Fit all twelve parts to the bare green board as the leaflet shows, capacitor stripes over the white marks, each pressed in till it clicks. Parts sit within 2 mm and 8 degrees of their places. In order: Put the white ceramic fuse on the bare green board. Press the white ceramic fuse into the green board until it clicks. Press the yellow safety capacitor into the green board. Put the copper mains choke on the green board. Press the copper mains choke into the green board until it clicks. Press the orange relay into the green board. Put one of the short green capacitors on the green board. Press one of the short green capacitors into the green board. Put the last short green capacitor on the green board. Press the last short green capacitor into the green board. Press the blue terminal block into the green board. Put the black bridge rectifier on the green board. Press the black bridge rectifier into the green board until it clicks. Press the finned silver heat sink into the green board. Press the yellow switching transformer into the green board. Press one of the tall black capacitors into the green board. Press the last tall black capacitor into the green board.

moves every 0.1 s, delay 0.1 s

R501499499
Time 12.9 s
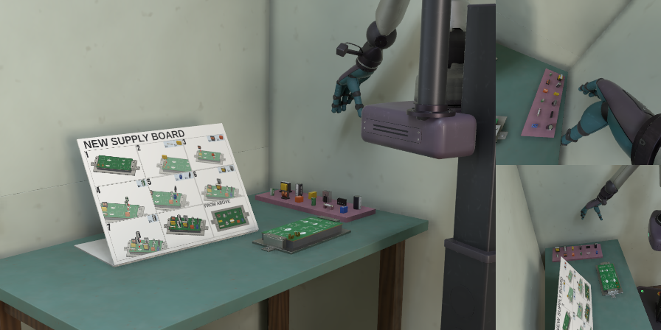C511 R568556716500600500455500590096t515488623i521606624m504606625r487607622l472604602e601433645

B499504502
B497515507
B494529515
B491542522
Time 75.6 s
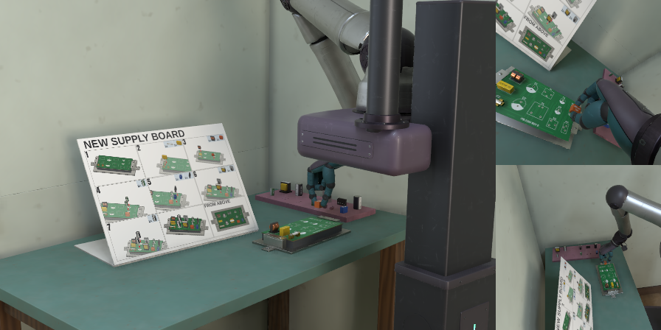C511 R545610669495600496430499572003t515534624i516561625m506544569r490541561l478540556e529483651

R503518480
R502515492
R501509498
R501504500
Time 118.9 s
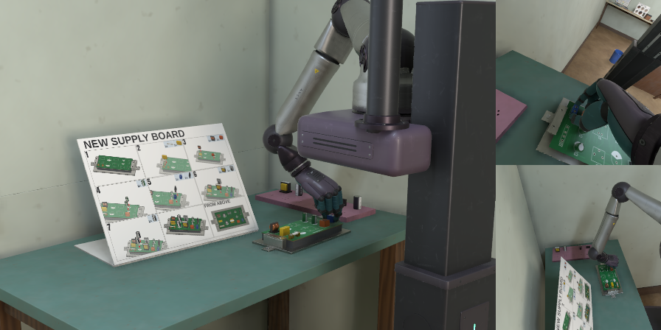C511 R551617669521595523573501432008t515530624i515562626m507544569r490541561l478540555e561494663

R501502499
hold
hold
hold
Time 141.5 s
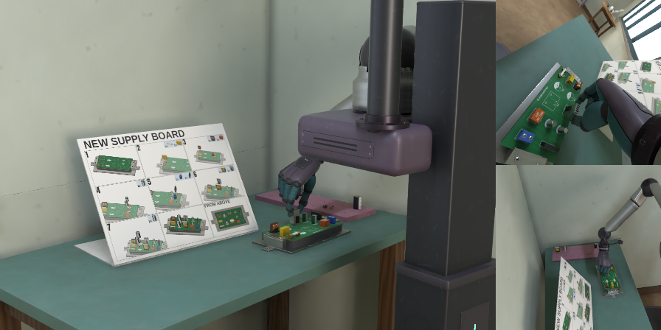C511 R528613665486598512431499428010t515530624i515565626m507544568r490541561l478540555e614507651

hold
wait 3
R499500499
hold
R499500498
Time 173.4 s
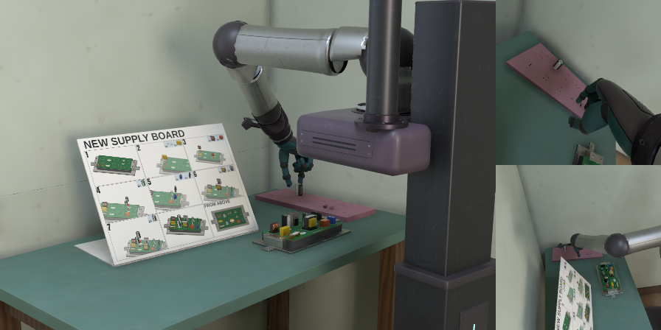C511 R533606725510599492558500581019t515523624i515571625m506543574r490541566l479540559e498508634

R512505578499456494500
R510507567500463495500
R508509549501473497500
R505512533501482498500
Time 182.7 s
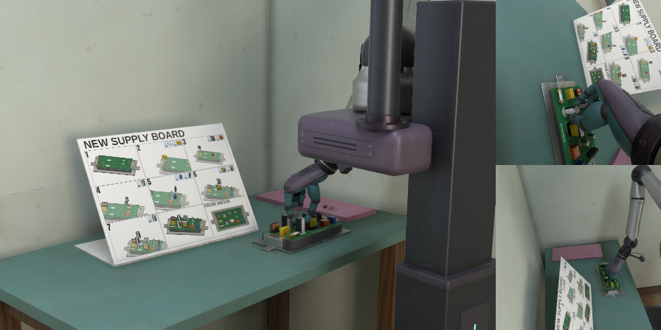C511 R530613649500598520400501499009t516530624i516563626m507544568r490541561l479540555e591482655

hold
R501501500t502514497i502487496
R501502500t503527490i504474489r499500499l500500499
R501505500t505540480i507463479m500500498r499501498l500501498
R500508499i505462478m500500497r500500497
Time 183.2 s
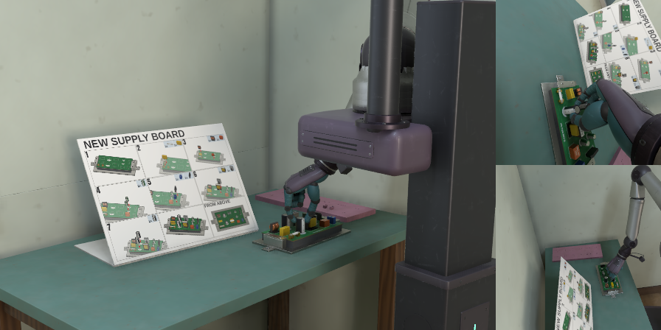C511 R530613649500598520400500499006t516532624i520562626m507544568r490541561l479540555e592482655

R500511498m500500497r500501497l500501498
R500512499t508538481m500501497l500501498
Rt507539480r500501498l500501498
R500508501
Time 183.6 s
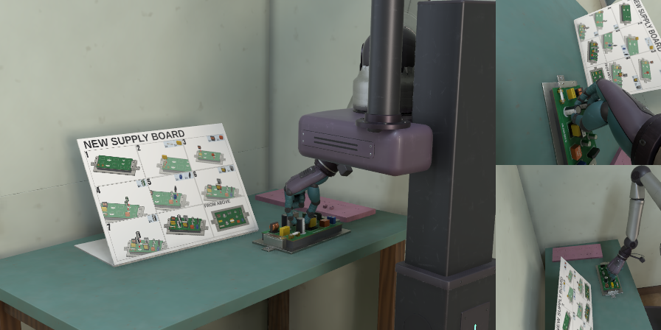C511 R530614649500598520400500499006t513531624i516561625m507544564r490542557l478542552e591483656

R500503501
R500498501
R500496501
R500495501
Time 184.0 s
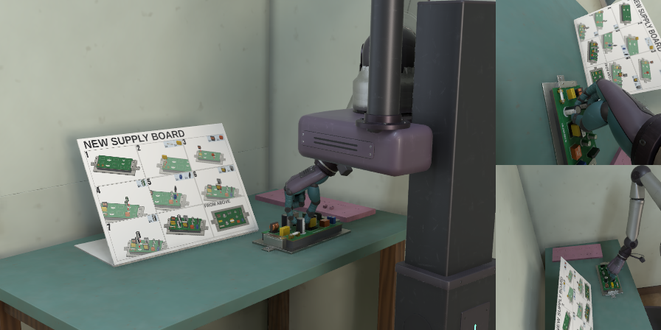C511 R530614649500598520400501499007t513531624i516561625m507545563r490543556l478542551e591482655

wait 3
R500497500t504531487i504471486
Rt501511497i501490497
R500498500t500499500i500501500
R500496500
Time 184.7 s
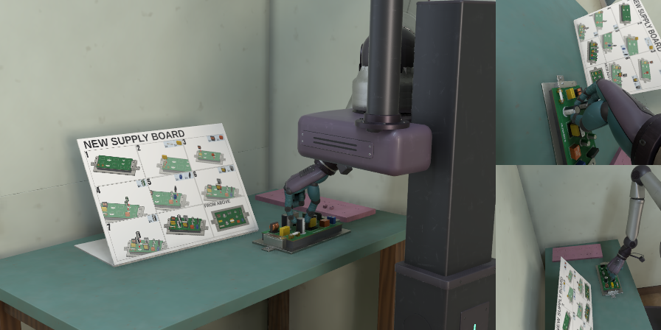C511 R530613649500598520400501499009t514530624i517562625m507545563r490543556l478542551e591482655

R500487500t500498500i500502500
R501476500499500500500t500497500i500504500
R503462501495500500500t500491500i499510500m500499505r500499502l501498502e536474473
R507455502491500500500t501493500i499507500m500500506r500498507l500499503e567484460
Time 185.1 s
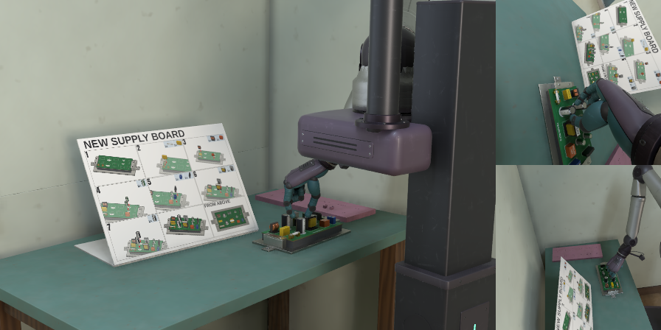C511 R530607649500598519400500499016t514525624i517567625m507544564r490542557l478542552e594476652

R516462508489500500500t501496500i499504500m500500506l500498505
R524475514488500499500i499501500m500500506r500499503l500499503
R525487517489501499500r500500502
R521493515490501500500r500500502l500500502
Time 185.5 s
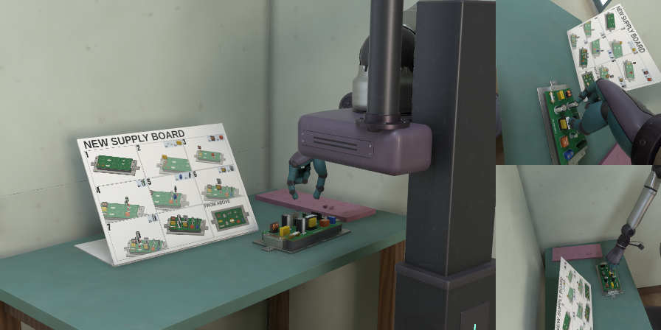C511 R535598652501600506400501499022t515521624i515572625m507544573r490540563l478540556e623484637

R512497508m500500501
Rr500500502
Rl501500502
hold
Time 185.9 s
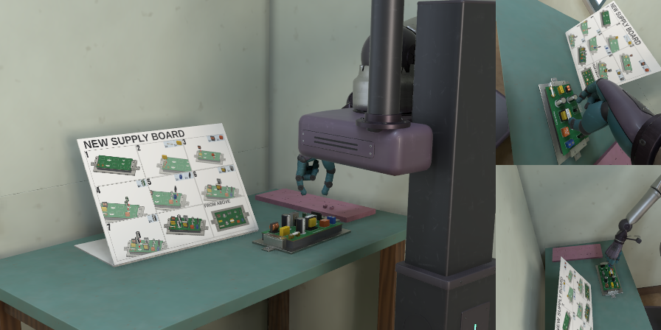C511 R539597654500600501400500500022t515521624i515572625m507544573r490540565l478540558e631491632

hold
hold
hold
hold
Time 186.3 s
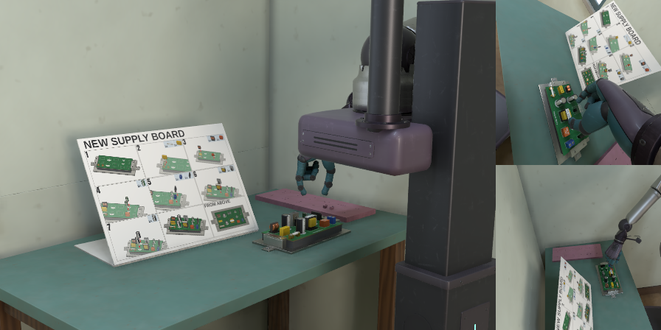C511 R539597654500600500400500500022t515521624i515572625m507544573r490540566l479540559e631491632

R500499499m499500501
hold
hold
hold
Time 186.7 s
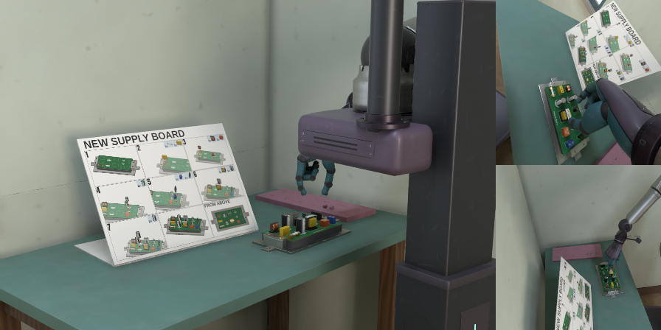C511 R539597654500600500400500500022t515521624i515572625m506544574r490540566l479540559e631491632

done
